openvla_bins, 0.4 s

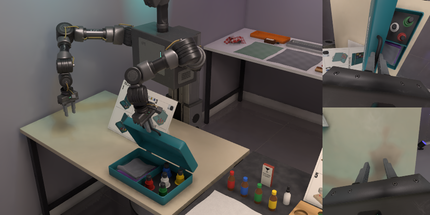R -521 29 2316, 2 88 47, -66 36 -66, 40. L -51 95 1841, 23 72 65, -62 63 -47, 10. Base. Camera 1230, -2 -88 -47

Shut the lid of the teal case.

128 128 128 128 128 128 93 112 149 118 126 128 131 18 128 128 128
